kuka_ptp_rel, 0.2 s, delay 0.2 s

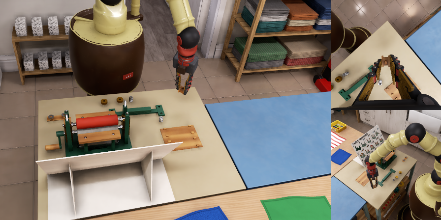R joints -1 12 36 95 14 44 52, 532 56 121, -10 17 -98, 88 47 -1, 25. Torso joints 288. Base. Camera 1307 -782 1017, -53 51 -68, 62 78 11

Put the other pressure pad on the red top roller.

PTP_REL {A1 3.96, A2 0.89, A3 -1.94, A4 -2.30, A5 -2.04, A6 5.52, A7 -7.68}
GRIP(15.7)
